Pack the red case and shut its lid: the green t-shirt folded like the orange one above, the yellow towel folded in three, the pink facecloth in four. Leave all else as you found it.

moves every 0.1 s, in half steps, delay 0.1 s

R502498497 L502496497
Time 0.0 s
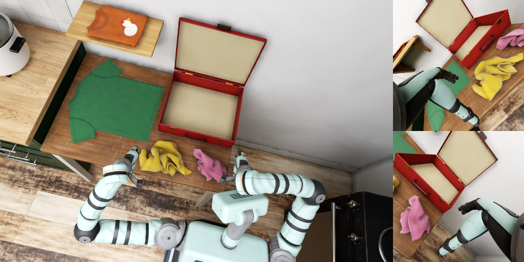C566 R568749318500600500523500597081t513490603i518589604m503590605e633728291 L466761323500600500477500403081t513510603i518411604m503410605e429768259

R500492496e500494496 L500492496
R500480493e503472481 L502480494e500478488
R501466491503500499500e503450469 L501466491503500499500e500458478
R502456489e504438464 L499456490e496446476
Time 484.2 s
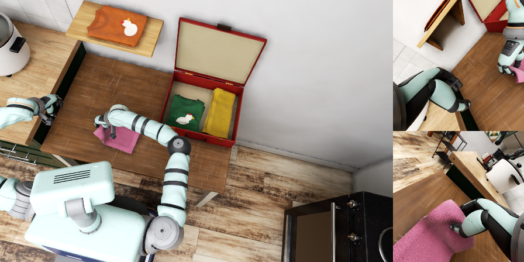C566 R425790372500600500405500532003t514533603i523547605m505550605e512735331 L386751373500600500477500403032t513483604i518438605m503439605e320709306

R530492486504500512500
R530494486504500509500m499490495
R528496489504500509500
R525498490502500511500
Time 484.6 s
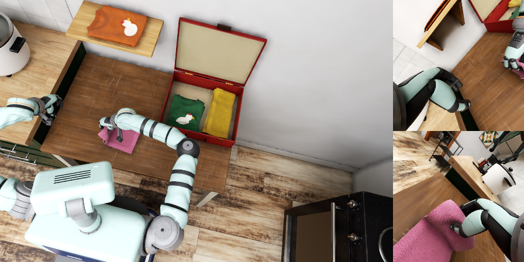C566 R430789370493600503406492532003t514534603i523547605m504550605e520736329 L387751373500600501477500403032t513483604i518438605m503439605e320709306

R524498489502500511500
R525500487504500509500
R524502489504500509500
R523506491504500509500
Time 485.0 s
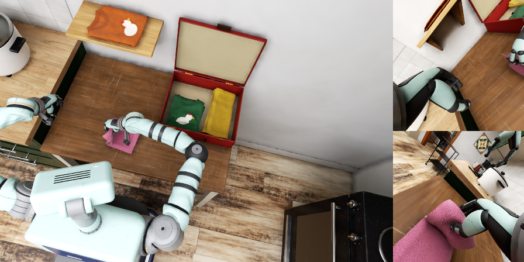C566 R436790368484599506407483532002t514534603i523547605m503550605e530740326 L386751373500600500477500403032t513483604i518438605m503439605e320709306

R521508490502500511500
R521508490504500512500
R521510490504500512500
R521510490504500509500
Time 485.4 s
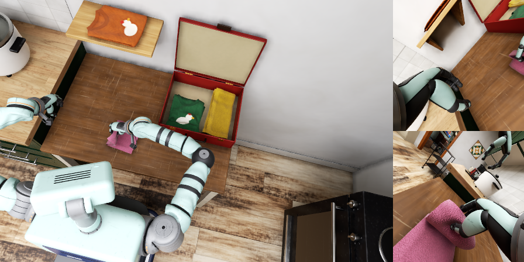C566 R440792367476597508408475531002t514534603i523547605m503550605e537746322 L387751373500600500477500403032t513483604i518438605m503439605e320709306

R520512491504500509500
R520514491502500511500
R518516490502500511500i493483492
R517518492505500510500
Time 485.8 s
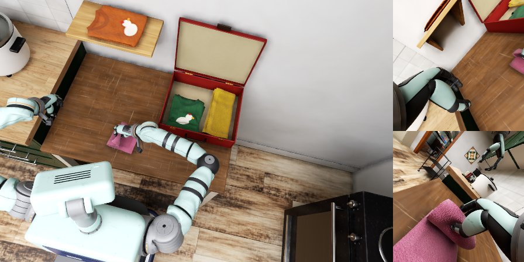C566 R444795365469595510410468530002t514534603i523547605m503550605e541750318 L387751373500600500477500403032t513483604i518438605m503439605e320709306

R517520492505500510500
R517520492504500509500i495482491
R510512495
R504502498501500503500i496481491
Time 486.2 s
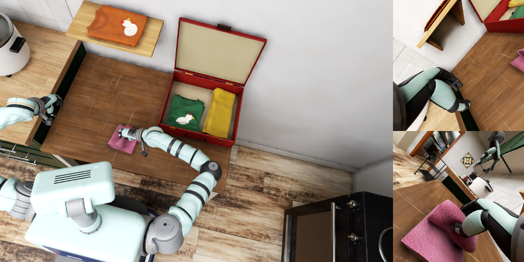C566 R447800364462592513413460529002t512535603i520548605m503550605e544758313 L387751373500600500477500403032t513483604i518438605m503439605e320709306

hold
hold
hold
R500496496501498506500
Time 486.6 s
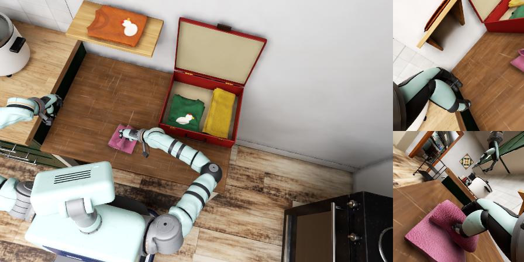C566 R447800364461591513414459529002t511535603i518548605m502550605e545759313 L386751373500600500477500403032t513483604i518438605m503439605e320709306

R499496497504496512500
R499496497505494515500
R499496497505494515500t505525487
R499496497505494515500
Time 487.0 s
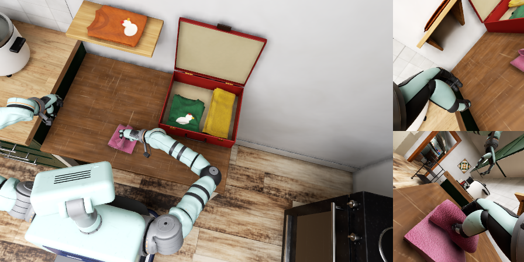C566 R447800364453587514416451525002t511535603i518549605m502550605e544767309 L387751373500600500477500403032t513483604i518438605m503439605e320709306

R499496497504496517500
R499496497504496517500
R500496500505494515500
R498494499505494515500
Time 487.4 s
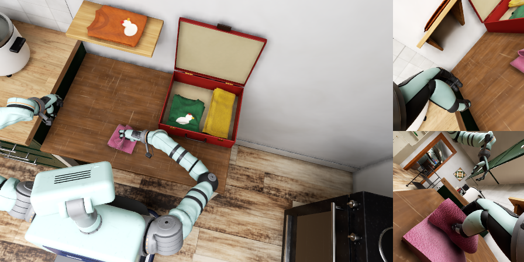C566 R446800364443581514422441520002t512535603i518549606m502550605e542776304 L387751373500600500477500403032t513483604i518438605m503439605e320709306

R499496497505496515500i498480490m502489495e485528486
R501496498504498509500
hold
hold
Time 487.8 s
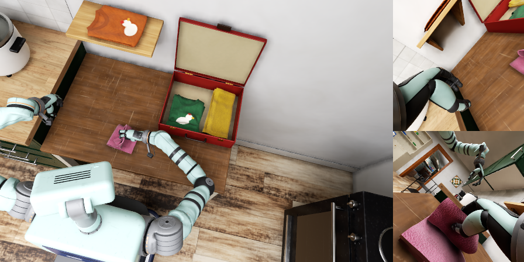C566 R446799364436575515426434517002t512535603i519549606m504550605e540780302 L387751373500600501477500403032t513483604i518438605m503439605e320709306

Rm500489495
hold
hold
hold
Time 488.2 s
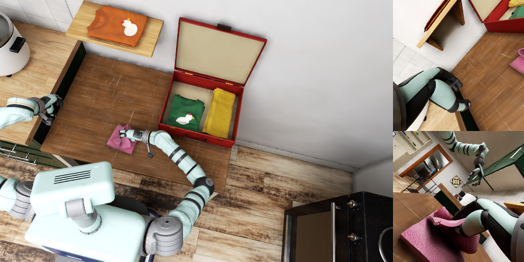C566 R446799364436575515426434517002t512535603i519549606m504551605e540780302 L387751373500600500477500403032t513483604i518438605m503439605e320709306

hold
hold
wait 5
R499496497t503517492i497485493m500492496
R499494497t501503499i498496498m500498499
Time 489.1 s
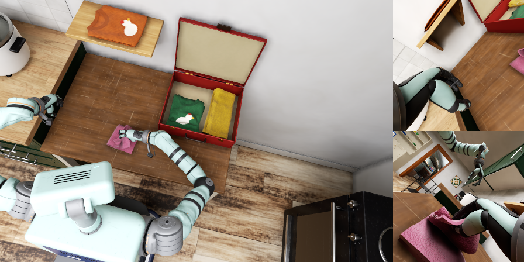C566 R446799364436575515426434517002t512535603i519549606m504551605e540780302 L387751373500600500477500403032t513483604i518438605m503439605e320709306

Rt501493502i499501500m500501500
R501494498t501487502i500507500m500506500
Rt501491502i500503500m500501500
Rt501488501i500507500m500506500
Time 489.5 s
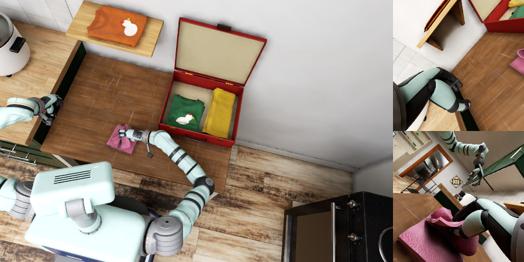C566 R446798365436575515426434517016t512526605i518554606m503554605e540779303 L387751373500600500477500403032t513483604i518438605m503439605e320709306

R499494497t500497500i500501500m500501500
Rt500494500i500506500m500506500
R501494498499500502500t500494500i500507500m500507500
Rt500494500
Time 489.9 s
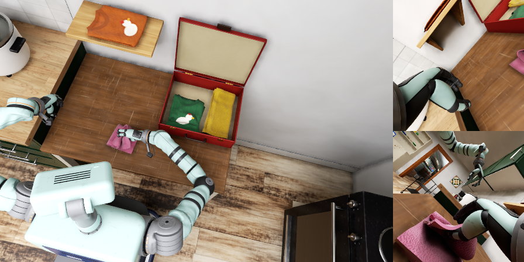C566 R445798365436575514427434517028t513519605i518559606m503559605e540779303 L387751373500600500477500403032t513483604i518438605m503439605e320709306

hold
hold
hold
hold
R498498496500500496500i500501500m500501500
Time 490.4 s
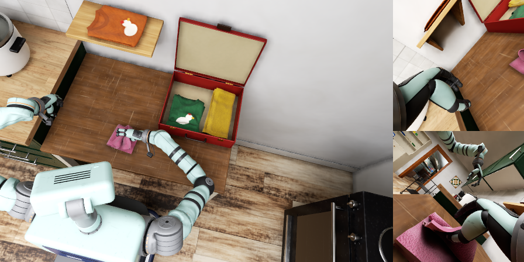C566 R445798365436575514427434517035t513515605i518563606m503563605e540779303 L387751373500600500477500403032t513483604i518438605m503439605e320709306

R495500497499502490500t500499500
R493500496498502489500t500498500i500502500m500502500
R493498496498500489500
R495496497498500489500i500502500m500502500
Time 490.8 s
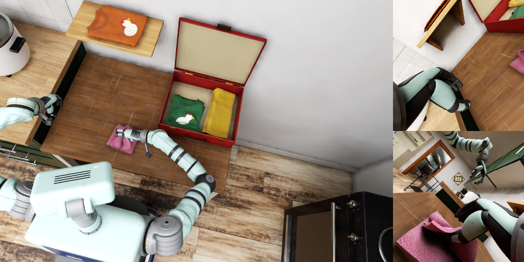C566 R444799364442580514422440518038t513514605i518565606m503565605e541775306 L387751373500600500477500403032t513483604i518438605m503439605e320709306

R496498495498500489500t500499500
R496500495498500489500t500498500i500502500m500502500
R495498497498502489500
R495498497499502490500t500498500i500502500
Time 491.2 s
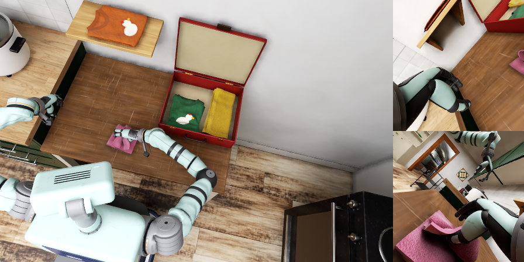C566 R443799364448584512418446520041t512513605i518566606m503566605e541770309 L387751373500600500477500403032t513483604i518438605m503439605e320709306

R496498495499500490500m500501500
R496498495498500489500t500498500i500502500m500502500
R498498496498500489500t500498500
R498498496498500489500i500502500
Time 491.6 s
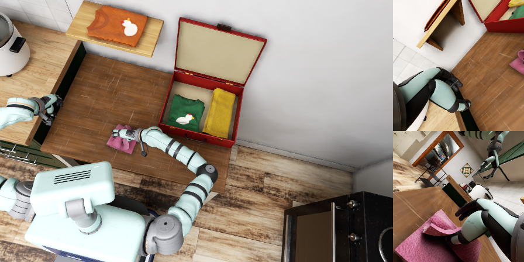C566 R442800364455589511414454521045t512511605i518568606m503568605e541764313 L387751373500600500477500403032t513483604i518438605m503439605e320709306

R499500494498502489500t500498500m500502500
R499500494498502489500
R499500494496500491500i500501500
R499500494498500489500
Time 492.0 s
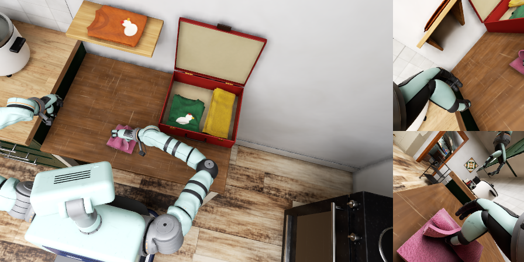C566 R442800363463592510411461523048t512509605i518569606m503570605e540758316 L387751373500600500477500403032t513483604i518438605m503439605e320709306

R500498496498502489500
R500498496498502489500e490472515
R499500494498500489500t501499500i500501500m500501500
R499500494496500491500
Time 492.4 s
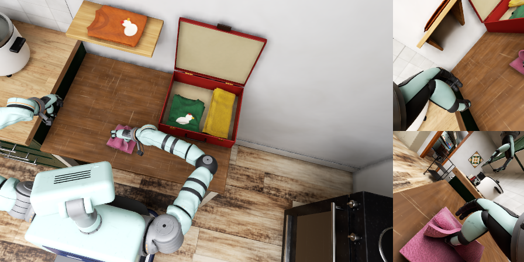C566 R442801362472596508408471524049t512509605i518570606m503570605e538751320 L387751373500600500477500403032t513483604i518438605m503439605e320709306

R500500496496502491500
R500500496498502489500
R500500496498500489500t500499500i500501500
R499500494498500489500
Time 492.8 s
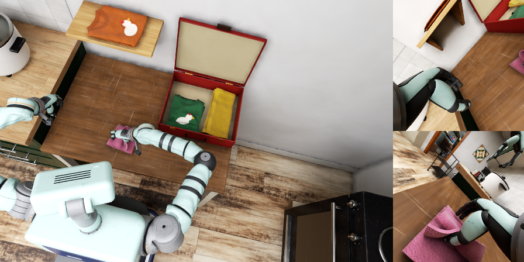C566 R442802362478597506406478526050t513508605i518571606m503571605e537748321 L387751373500600500477500403032t513483604i518438605m503439605e320709306

R499500494498502489500m500501500
R500498496498502489500
R503496495499502490500
R507498493500502493500
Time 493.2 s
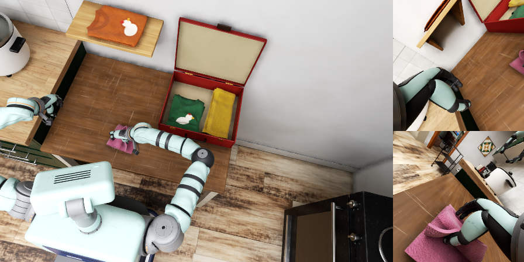C566 R442803362487599504405486527051t513507605i518571606m503572605e534744323 L386751373500600500477500403032t513483604i518438605m503439605e320709306

R511498493
R520498491498502499500
R529498488498502499500
R535498486499502497500
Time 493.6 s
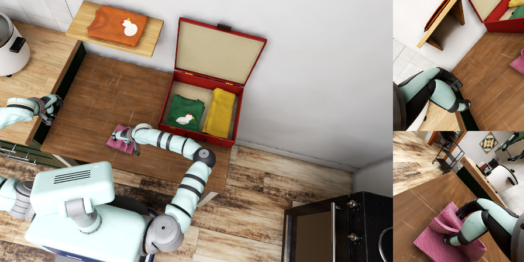C566 R445803360489599504405489529052t513507605i518571606m503572605e535742323 L386751373500600500477500403032t513483604i518438605m503439605e320709306

R536498488
R534498488e523492486
R531498489498502499500
R529498488
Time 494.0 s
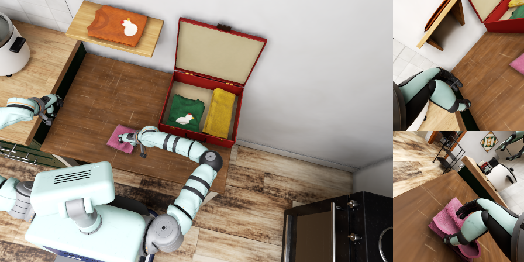C566 R453803358490599504405490529052t513507605i518571606m503572605e541741320 L387751373500600501477501403032t513483604i518438605m503439605e320709306

R529500488
R529498488501500498500
R530498490499500497500
R527498491
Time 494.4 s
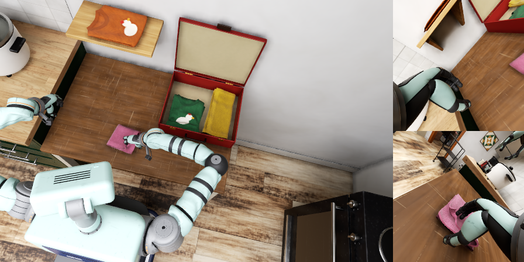C566 R460803356492600503405491530052t513507605i518572606m503572605e547739316 L387751373500600500477500403032t513483604i518438605m503439605e320709306

R523494491499500497500
R521486492
R520476494499500497500
R518470497498500496500
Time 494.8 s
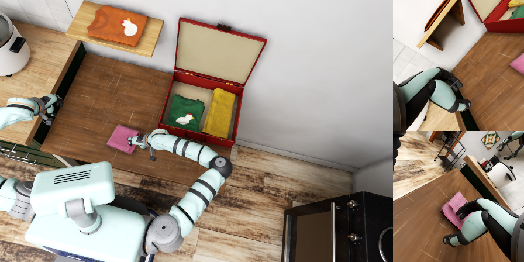C566 R465801355494600503405493530052t513507605i518572606m503572605e551737313 L387751373500600500477500403032t513483604i518438605m503439605e320709306

R512468496
R507470497499500497500
R502472501499500497500
R498472503498500496500
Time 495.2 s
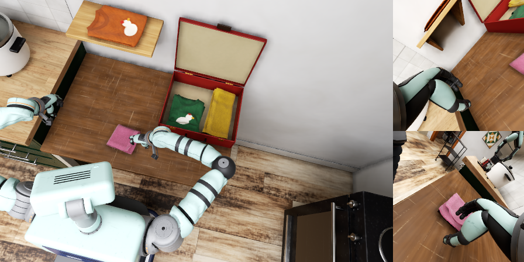C566 R467795355496600502405495530052t513507605i518572606m503572605e552732312 L387751373500600500477500403032t513483604i518438605m503439605e320709306

R494470501498502496500
R492470502499502497500
R490470505499502497500
R487470506
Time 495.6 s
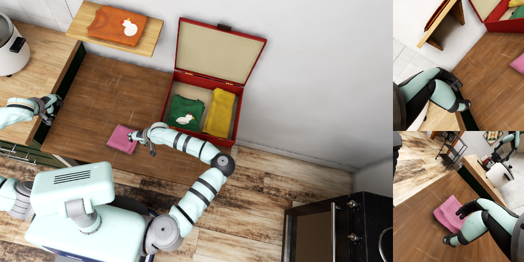C566 R465789356498600501405498532052t513507605i518572606m503572605e549728314 L387751373500600500477500403032t513483604i518438605m503439605e320709306

R483472504499500497500
R489480502
hold
hold
